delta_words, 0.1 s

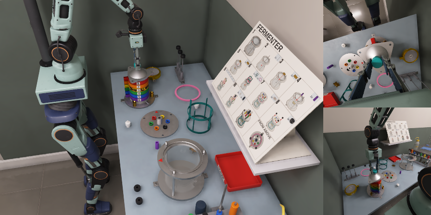R -129 830 1268, -1 100 0, -19 0 98, 34. Base. Camera 1065, 0 67 75, 100 0 0

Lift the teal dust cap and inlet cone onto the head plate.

R up 19 near 9 cw 2 close 10 B500500500
